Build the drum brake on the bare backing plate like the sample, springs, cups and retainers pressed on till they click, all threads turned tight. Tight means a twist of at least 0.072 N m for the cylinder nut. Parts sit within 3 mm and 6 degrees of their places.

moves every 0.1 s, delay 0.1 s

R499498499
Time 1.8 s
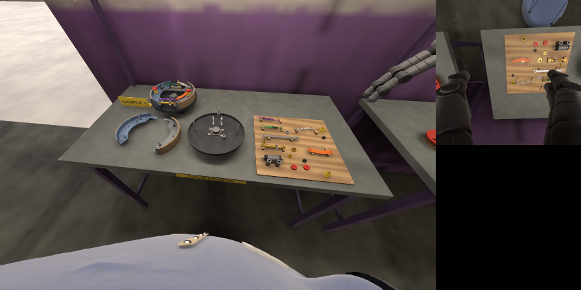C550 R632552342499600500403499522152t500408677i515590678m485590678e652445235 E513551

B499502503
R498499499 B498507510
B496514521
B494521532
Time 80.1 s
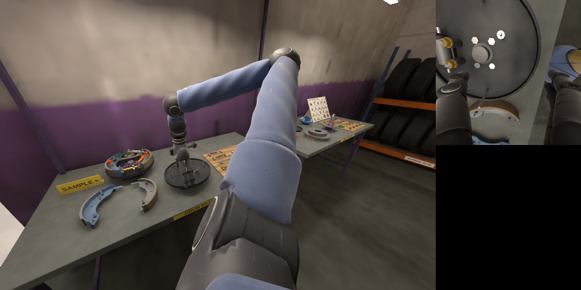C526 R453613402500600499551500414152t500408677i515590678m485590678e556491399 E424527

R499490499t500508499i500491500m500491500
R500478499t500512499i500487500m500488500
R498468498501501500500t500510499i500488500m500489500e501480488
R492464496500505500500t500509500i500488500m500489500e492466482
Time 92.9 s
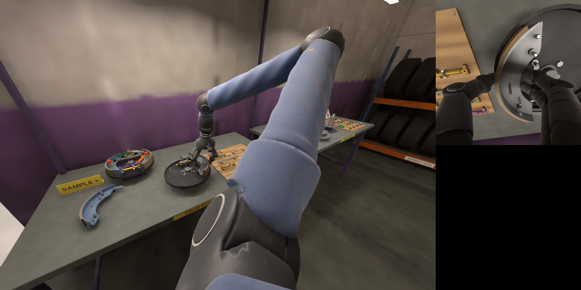C526 R478615429491599509406495468045t500467676i515535678m485535678e576481381 E424527

R501502498
R501500498
R501500498501499501500
R501501498
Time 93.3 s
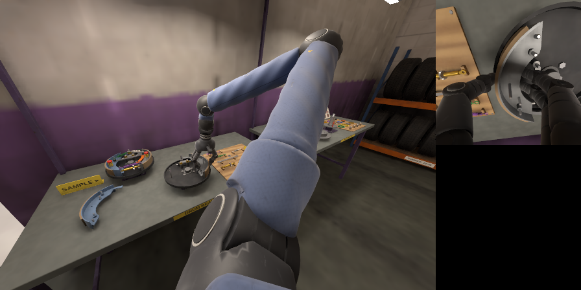C526 R478617428491599510406495467045t500467676i515535678m485535678e577482382 E424527

R501500498
R501499498
R501499499500500500500
R501496499
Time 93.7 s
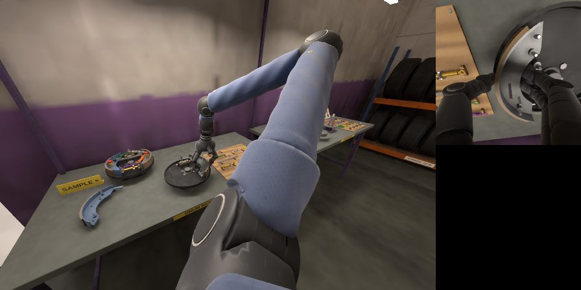C526 R478618429491599510406495467045t500467676i515535678m485535678e576482383 E424527

hold
hold
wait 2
R500497498
R500499498t500529489i500476493m500475492
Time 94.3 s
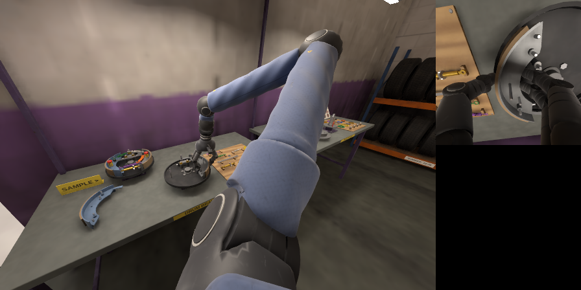C526 R478618429491599510406495467045t500467676i515535678m485535678e576482382 E424527

R501499498500500500500t500512497i500490498m500489498
Rt500499500i500501500m500501500
Rt500498500i500501500m500502500
Rt500497500i500502500m500502500
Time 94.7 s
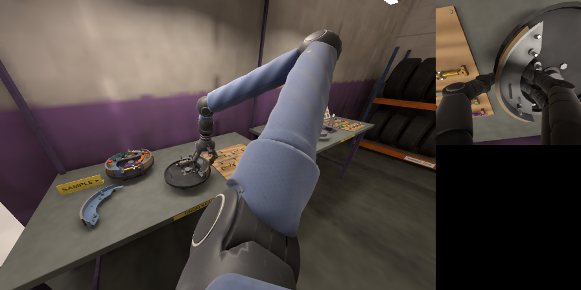C526 R478618429491599509406495467049t500466676i515537678m485537679e576482383 E424527

Rt500497500i500503500m500503500
Rt500492501i500506500m500506500
R500498499m500504500
Ri500502500
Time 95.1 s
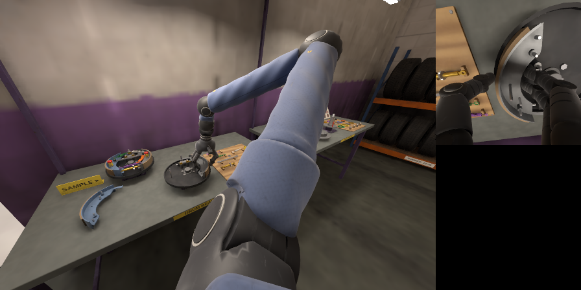C526 R478618429491599509406495467061t500458677i515542678m485542679e576482383 E424527

hold
R500498499i500499500
R500491499
R500481499
R500469499
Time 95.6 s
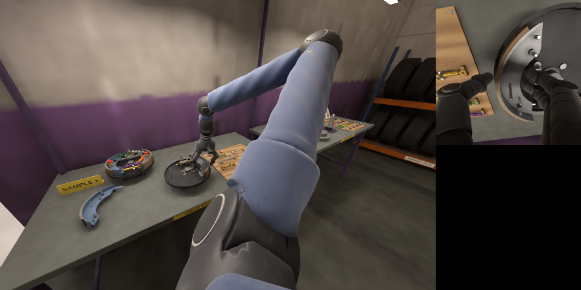C526 R478617429491599509406495467063t500457677i515542678m485542679e576482382 E424527

R498462498
R482467490
R463478482
R448490476499501499500
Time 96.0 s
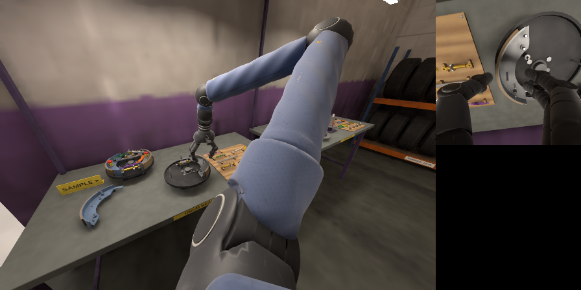C526 R475603427491599510406495467063t500457677i515542678m485542679e576477378 E424527

R443497474498502499500
R443500473498502499500e455509532
R446500473e454509529
R452499475499501500500e458509524
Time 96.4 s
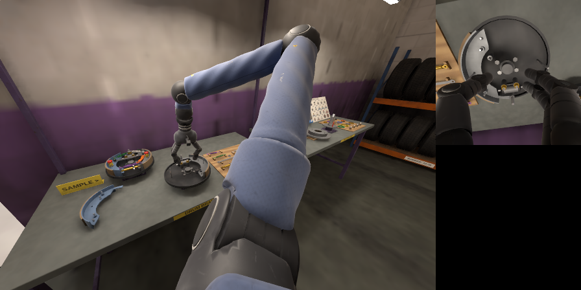C526 R450601415494599508405496469063t500457677i515542678m485542679e555479392 E424527

R458499478498502500500e462510521
R461498480e466517522
R464499482499501500500e468517520
R466501483499501500500e469522521
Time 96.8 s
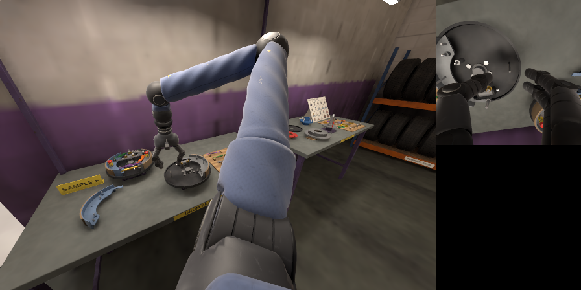C526 R432601406495600507404497472063t500457677i515542678m485542679e538483401 E424527

R468501484499501500500e471529523
R469501484499501500500e470521518
R469502484499502500500
R468503482499502500500
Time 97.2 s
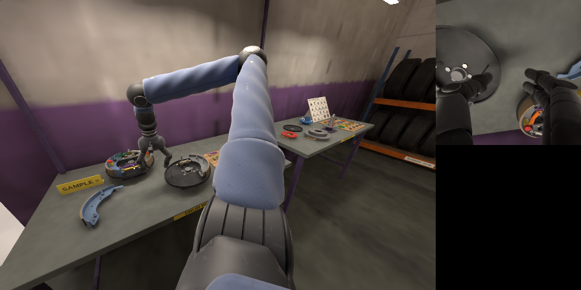C526 R419602401496600506404498473063t500457677i515542678m485542679e528489406 E424527

R467503482498501500500
R465504483498501500500
R462506481
R459507480499501500500
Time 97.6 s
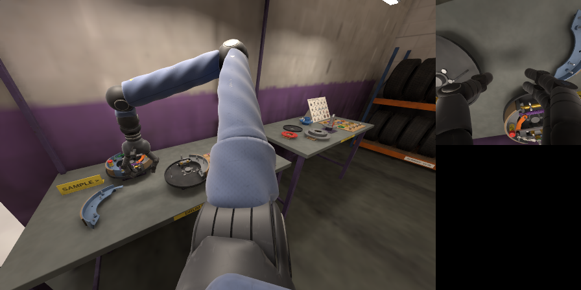C526 R405604394498600504403499476063t500457677i515542678m485542679e509484405 E424527

R455507478498502500500
R451507476498502500500
R448508474498502500500
R446509473
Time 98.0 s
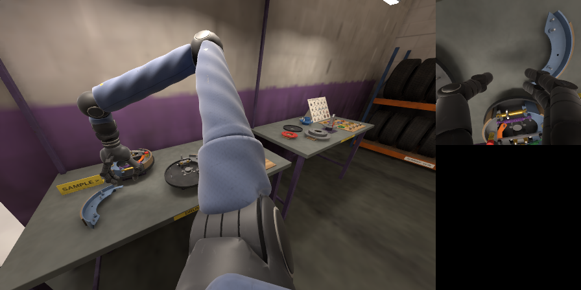C526 R386608384500600502402500478063t500457677i515542678m485542679e486479399 E424527

R446509474499502501500
R449508475499502501500
R456508478498501501500e456515491
R464509482e466523499
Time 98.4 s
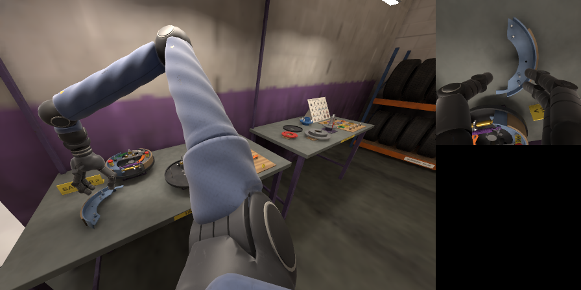C526 R363613373501600501402501481063t500457677i515542678m485542679e460478391 E424527

R476511489e476521501
R487513494500501501500
R495508496
R499502498
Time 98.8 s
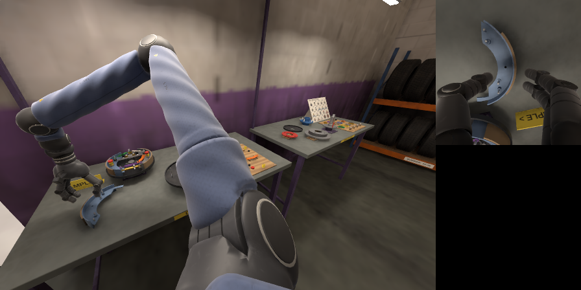C526 R351618368501600499402501482063t500457677i515542678m485542679e449484389 E424527

hold
hold
R506503501t500498500i500501500m500501500
R509507502
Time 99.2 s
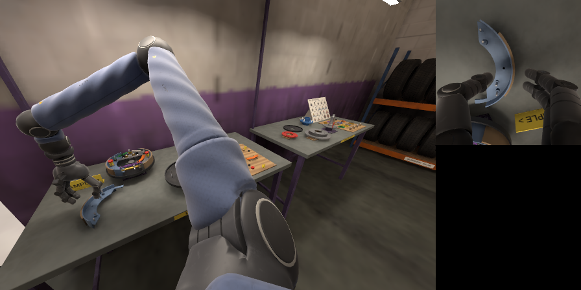C526 R351619368500600499402500482063t500457677i515542678m485542679e448485389 E424527

R507510502
R503511500
R501515499
R501517498
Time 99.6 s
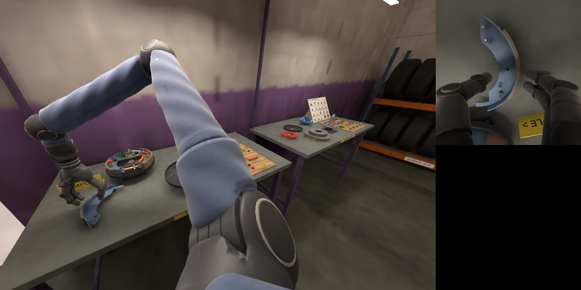C526 R353624369500600499402500482065t500455677i515543678m485543679e449487391 E424527

R501515499
R501512499
R501508499
R500504498
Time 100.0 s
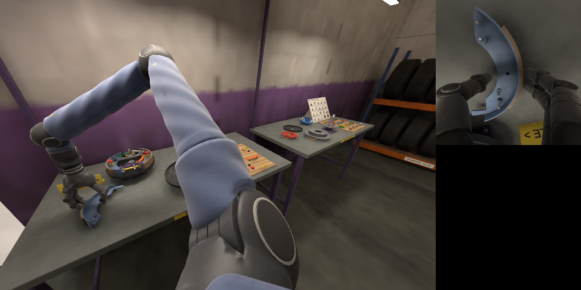C526 R353631369500600499402500482065t500455677i515543678m485543679e447490392 E424527

hold
hold
R501498499
hold
Rt500504500i500496500m500495500
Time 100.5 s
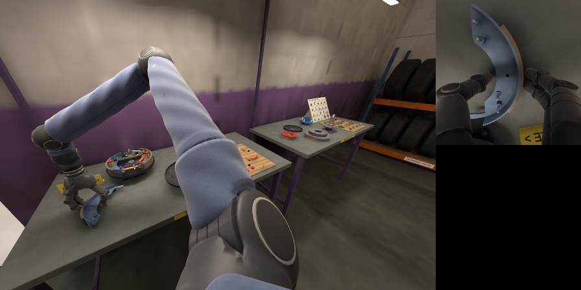C526 R353632369500600499402500482065t500455677i515543678m485543679e446491392 E424527

R501498499t500505500i500495500m500494500
Rt500505500i500495500
Rt500506500i500495500m500494500
Rt500506500i500495500m500494500
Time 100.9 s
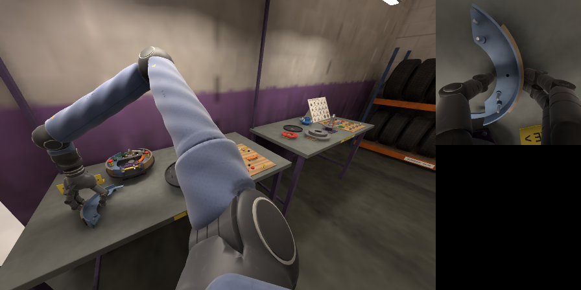C526 R353632369500600499402500482054t500461677i515538678m485537679e446491392 E424527

Rt500506500i500495500m500494500
Rt500506500i500495500m500499500
Rt500506498i500495499m500494498
Rt500519494i500486496m500484495
Rt500531488i500476493m500474492
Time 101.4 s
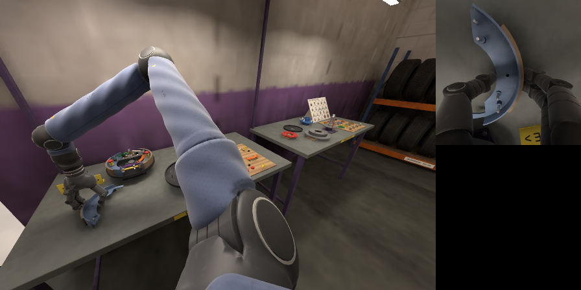C526 R353632369500600499402500482046t500466677i515534678m485534678e446491392 E424527

Rt500534486i500473491m500471491
Rt500534486i500473491m500471491
Rt500534486i500473491
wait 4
R500497499
hold
hold
hold
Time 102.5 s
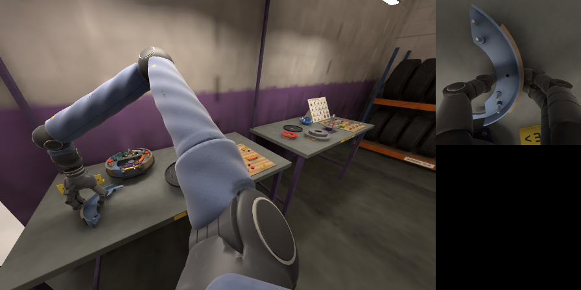C526 R353632369500600499402500482043t500467676i515533678m485533678e447491392 E424527

R501488498
R501477499
R503466500
R507458501500499500500
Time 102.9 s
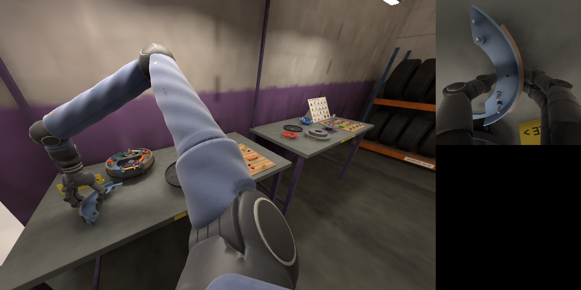C526 R354627369500600499402500482043t500467676i515533678m485533678e448489392 E424527

R516452506500497500500
R526451511500496500500
R535454516500495499500
R541458519500494499500e545490511
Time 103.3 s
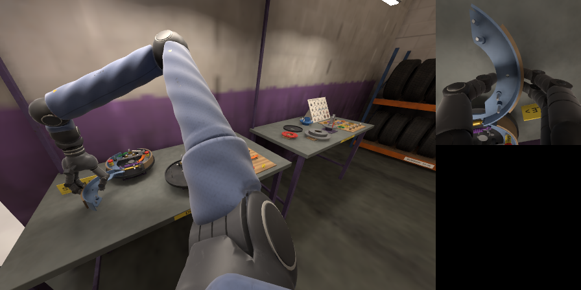C526 R364606374499600499403499476043t500467676i515533678m485533678e465479393 E424527

R547469522500494499500e549498515
R552482524500493499500e552503517
R556491525501493499500
R556495525501493499500
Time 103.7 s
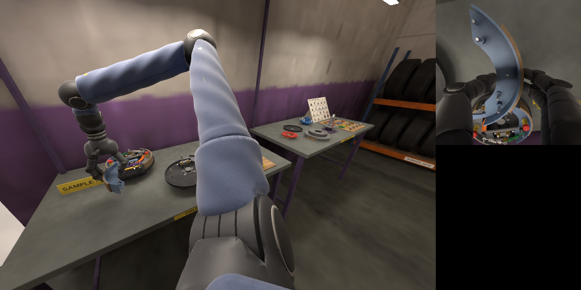C526 R385598384499600499406499467043t500467676i515533678m485533678e490480401 E424527

R554497524500493499500
R552497523500493498500
R549497521501494498500
R544497519501495498500
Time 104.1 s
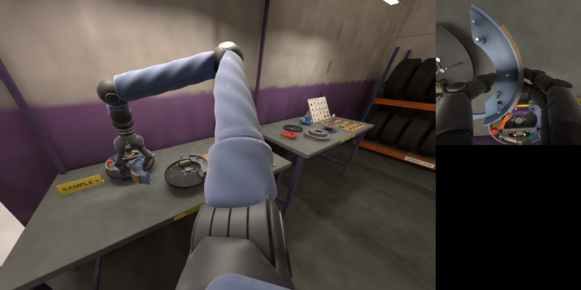C526 R404598393499600498409499458043t500467676i515533678m485533678e508486406 E424527

R540497518501495499500
R537497517501496499500
R534497515501497498500e530514502
R533498514501497498500e527496493
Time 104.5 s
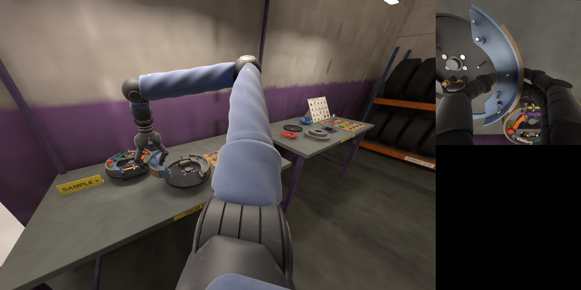C526 R420598401499600499412498452043t500467676i515533678m485533678e526496410 E424527

R531502513501497499500e524479485
R529506512501498499500e519471481
R520510508e508476485
R510511504e501490494
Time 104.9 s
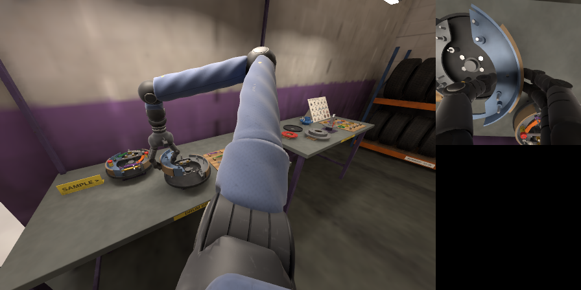C526 R432601407500600499414499449043t500467676i515533678m485533678e537490405 E424527

R503507501e499500500
Re499502501
hold
hold
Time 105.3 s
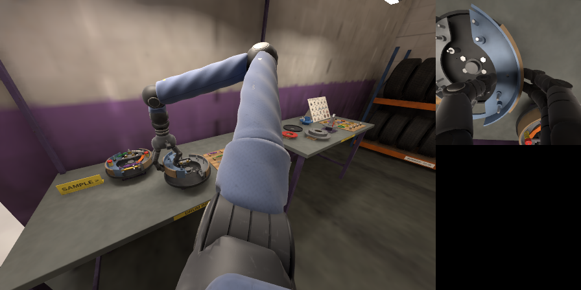C526 R433605408500600499414500449043t500467676i515533678m485533678e538487403 E424527

hold
hold
R501497499
R501498500499500500500
R502499500
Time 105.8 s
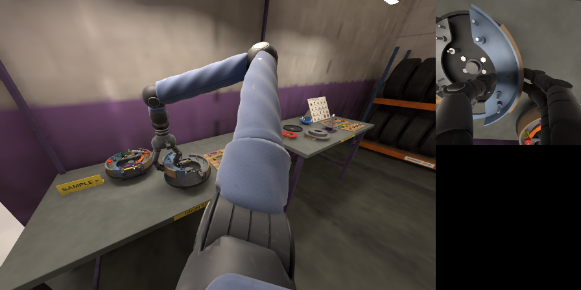C526 R433605408500600499414500449043t500467676i515533678m485533678e538487403 E424527

R501501500
R501502499
R501502498
R501502498
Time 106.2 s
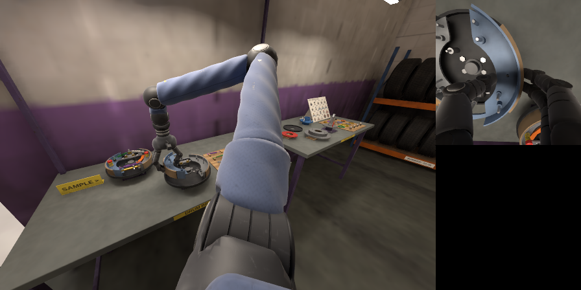C526 R434607408500600499414499449043t500467676i515533678m485533678e538488403 E424527

R501502498
R501502498
R501502499
R501502499
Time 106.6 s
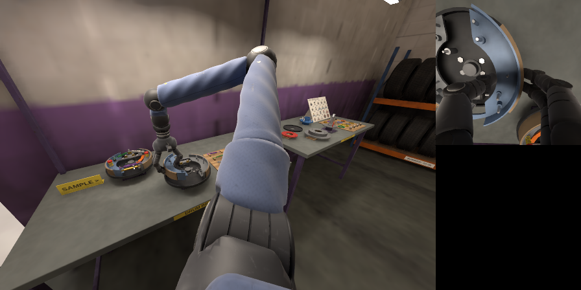C526 R434609408500600499414499449043t500467676i515533678m485533678e538490404 E424527

R500502499
R500502498
R501502498
R501502499
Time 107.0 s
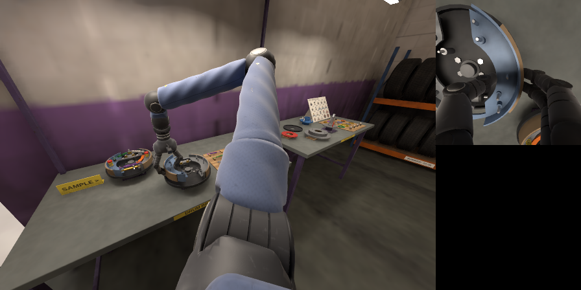C526 R433611408500600498414499449043t500467676i515533678m485533678e537491405 E424527

R501502499
R501502499
R501502498
R500502498
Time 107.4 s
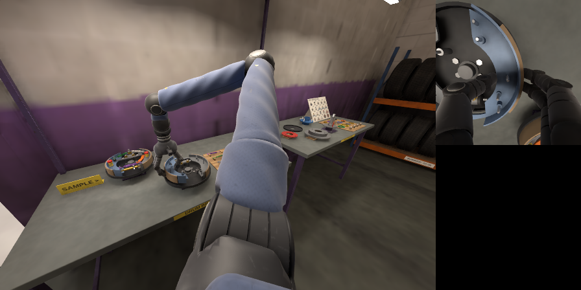C526 R434614408500600499414499449043t500467676i515533678m485533678e537492406 E424527

R500502498
R501502499
R501502499
R500501499
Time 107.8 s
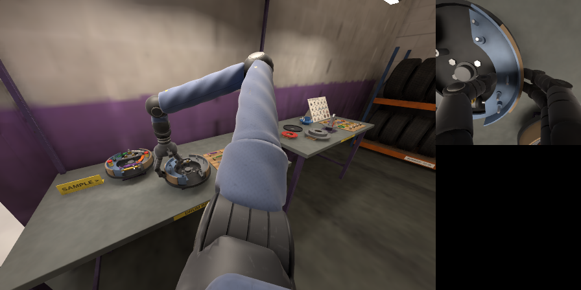C526 R434616408500600499414499449043t500467676i515533678m485533678e537494407 E424527

R500500498500501500500
R501499498
R501500499
R501501499
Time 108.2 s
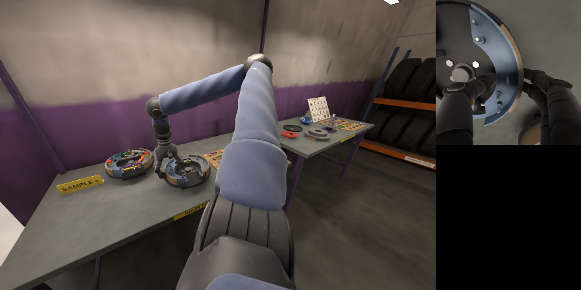C526 R434618408500600498413499450043t500467676i515533678m485533678e536495407 E424527

hold
R501497499500500500500
R501497499500500499500
hold
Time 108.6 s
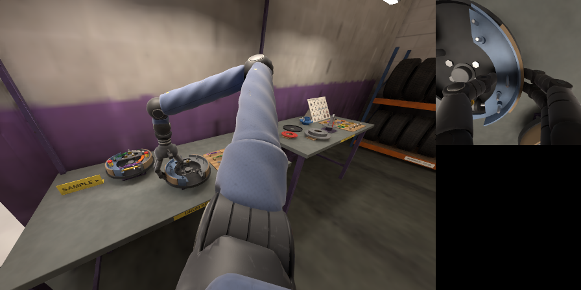C526 R433618408499600498413498450043t500467676i515533678m485533678e537495408 E424527

hold
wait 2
R501499499t500529489i500476492m500475492
Rt500513497i500490498m500489498
Rt500499500i500501500m500501500
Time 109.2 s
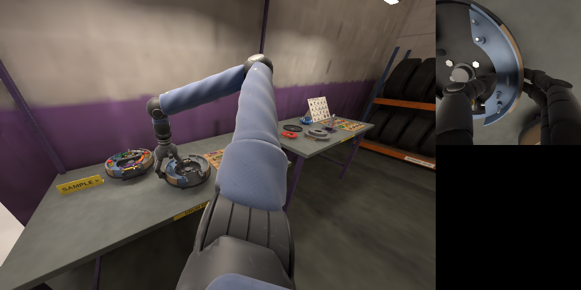C526 R433618408500600498413499450044t500467676i515533678m485533678e537495407 E424527

Rt500498500i500502500m500502500
Rt500498500i500503500m500503500
Rt500497500i500503500m500503500
Rt500492500i500507500m500507500
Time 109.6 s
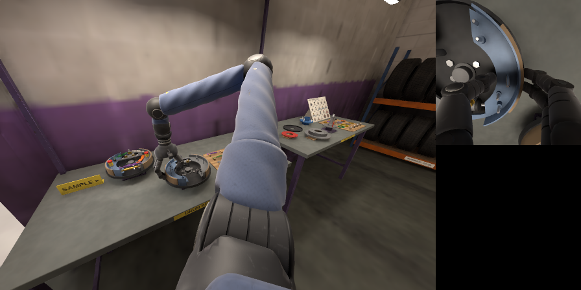C526 R434618409500600498413499450050t500464676i515536678m485536678e536495408 E424527

Ri500506500m500506500
Ri500504500m500504500
hold
R500498498
R500491498
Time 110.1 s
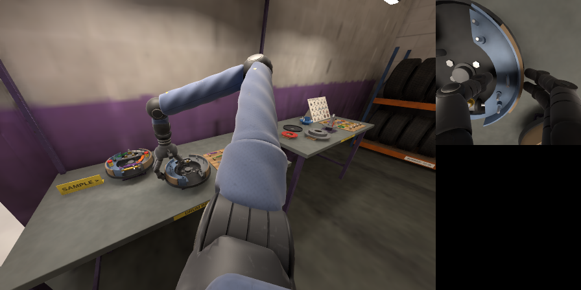C526 R434618409500600498413499450063t500456676i515542678m485542678e536495408 E424527

R501483498
R501474499
R501469499
R500471499e499477488
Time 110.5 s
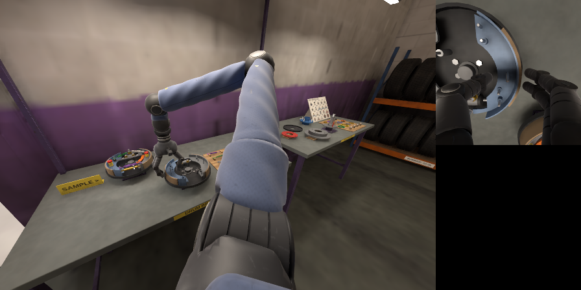C526 R434612408500600498413499450063t500456676i515542678m485542678e537492406 E424527

R500476499e495468483
R500485499e495477487
hold
R501498499
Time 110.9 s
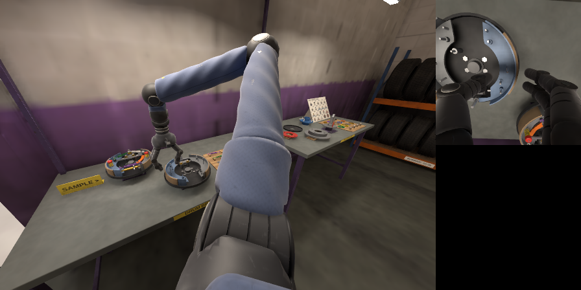C526 R433602409501600499413500450063t500456676i515542678m485542678e537480399 E424527

hold
hold
Rt500495502i500505502m500505502
Rt500481505i500519504m500519504
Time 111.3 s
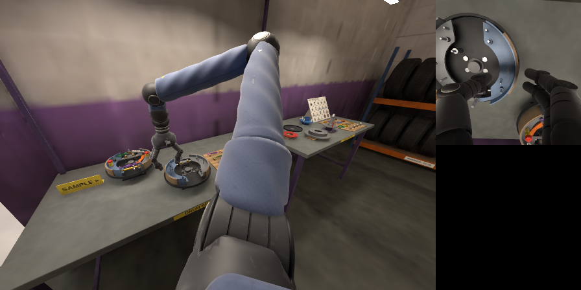C526 R433602408500600498413499450063t500456677i515542678m485542678e537480399 E424527

R501499499t500466503i500533502m500533502
Rt500462498i500534499m500534499
Rt500474497i500530496m500530496
Rt500485497
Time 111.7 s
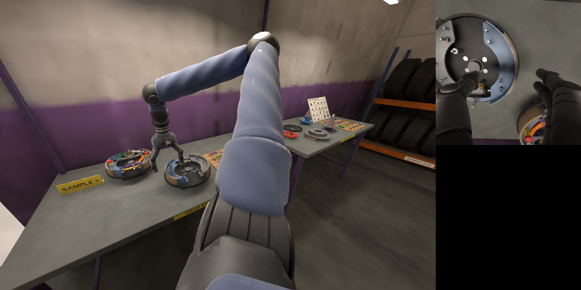C526 R434602409500600498413499450127t500423680i515573681m485573681e537480399 E424527

Rt500494498
Rt500497498
R501498498t500501499i500498500m500498500
R501490499t500510500i500489500m500489500
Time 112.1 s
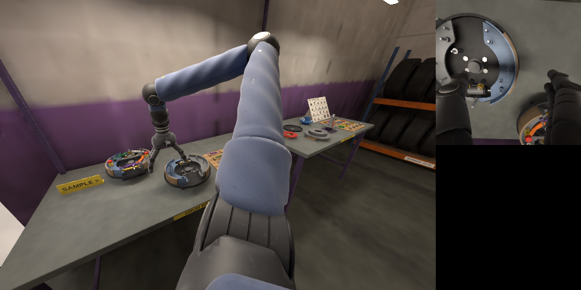C526 R434602409500600498413499450152t500409677i515590678m485590678e537480399 E424527

R503481500t500512500i500488500m500489500
R514481505501498500500t500511499i500490499m500490499
R527487512501495500500t500508499i500490499m500490499
R540494519500491500500t500506500i500489500m500489500
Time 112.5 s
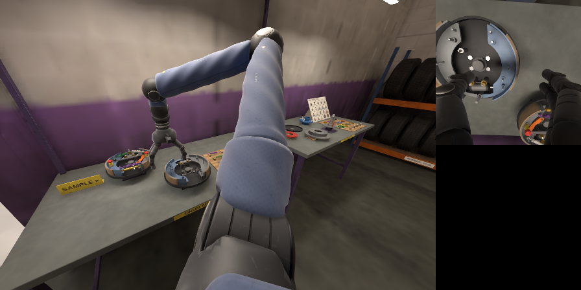C526 R436597410500600499414500449134t500421677i515577678m485578678e540477397 E424527

R550500525500488499500t500506500i500488500m500488500
R555503527500486499500t500506500i500488500m500488500e534494482
R556504528500484499500t500507500i500488500m500488500e531490479
R557504528501482500500t500508500i500488500m500488500
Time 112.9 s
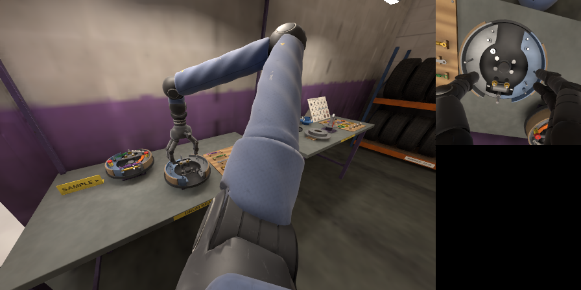C526 R455597420500600498424499435111t500430677i515563678m485563678e555476390 E424527

R557504528501481499500t500508500i500488500m500488500
R557505528501480499500t500509500i500488496m500488496
R557506528501479499500t500509500i500488490m500488491
R557508528501479500500t500510500i500487483m500487484
